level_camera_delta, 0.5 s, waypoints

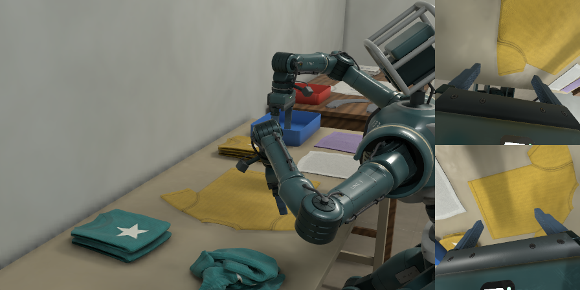R 200 463 1621, 0 100 0, -43 0 -90, 110. L 178 566 1352, 26 91 32, 9 -36 93, 110. Base. Camera 676, 0 30 95, 100 0 0

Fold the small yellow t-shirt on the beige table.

R500500500 L583508564466534536500 B500500500
